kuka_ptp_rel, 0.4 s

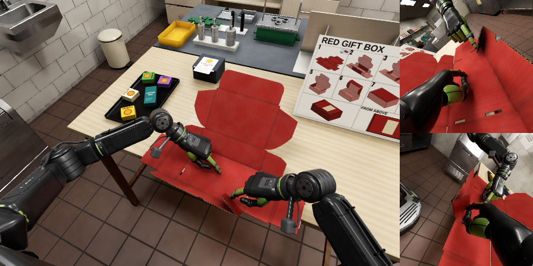R joints 55 50 -58 102 94 -69 -43, 444 -153 883, 1 1 -100, 10 99 1, 0, tips 32 78 95, 28 112 121, 5 40 64, -10 38 59, -22 37 54. L joints 57 29 -60 79 90 -63 -47, 520 49 853, 2 -12 -99, -13 98 -12, 0, tips 32 -78 94, 29 -110 122, 6 -40 64, -10 -37 59, -22 -38 55. Torso joints 405. Base. Camera 143 -158 1549, 56 31 -77, 42 -91 -5

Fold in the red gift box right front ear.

R: PTP_REL {A1 0.82, A2 0.63, A3 1.43, A4 -1.22, A5 1.99, A6 -0.73, A7 -0.43}
R: SET_index({index_x -0.3, index_y -1.0, index_z 0.0})
L: PTP_REL {A1 -0.01, A2 0.01, A3 0.02, A4 -0.06, A5 0.05, A6 -0.01, A7 -0.08}
L: SET_index({index_x 0.0, index_y -1.2, index_z -0.7})
